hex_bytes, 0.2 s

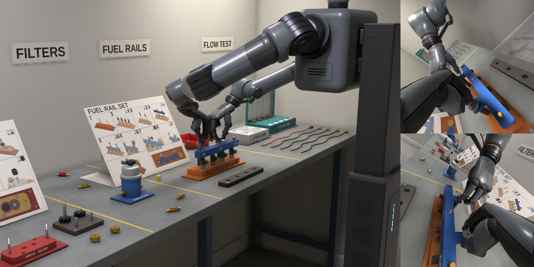R 78 425 1899, 0 100 0, -94 0 -35, 16, tips 14 30 122, 25 61 124, 6 63 124, -14 43 57. L 1 416 1804, 0 100 2, -69 1 -72, 0, tips 13 -53 117, 24 -53 122, 6 -58 123, -14 -43 56. Base. Camera 544, 0 21 98, 100 0 0

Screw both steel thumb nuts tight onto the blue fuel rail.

8028017F1800800800DB378D69489C8138BB8408008C58548008008008008037F4800800800FE77BD9B38C88146FF84E8006F686A7FE809853800800804
